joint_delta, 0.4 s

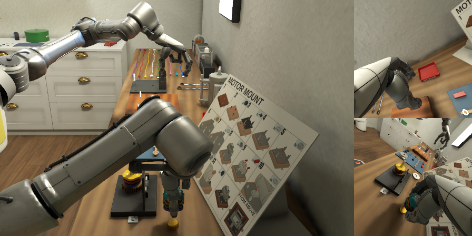R joints 72 45 -41 78 108 -90 -51, 696 -158 72, -1 2 -100, -16 99 2, 41, tips 14 22 134, 26 79 135, 6 80 135, -11 46 60. L joints 76 90 -55 118 73 -83 67, 623 418 205, 2 0 -100, -94 -33 -2, 63, tips 12 -11 134, 26 -90 135, 7 -91 135, -11 -43 71. Torso joints 541. Base. Camera 774 -746 536, -11 91 -40, 99 13 2

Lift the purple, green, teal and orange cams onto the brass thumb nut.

R468492494508481522484485t500511498i499495499m500494499r500499500 L500500500500500500500501t500500500i500500500m500499500r500500499 B500500500
